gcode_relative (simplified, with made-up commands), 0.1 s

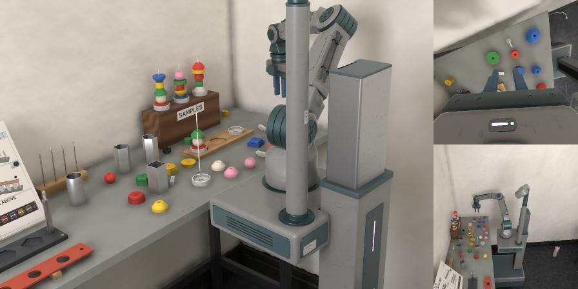R 453 -427 142, -1 -2 -100, -98 20 0, 32. Base. Camera -842 1127 789, 67 -63 -39, -70 -71 -5

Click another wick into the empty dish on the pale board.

G91 G1 X-5.7 Y-11.1 Z5.1 A-1.8 B0.2 C2.2 S31.9
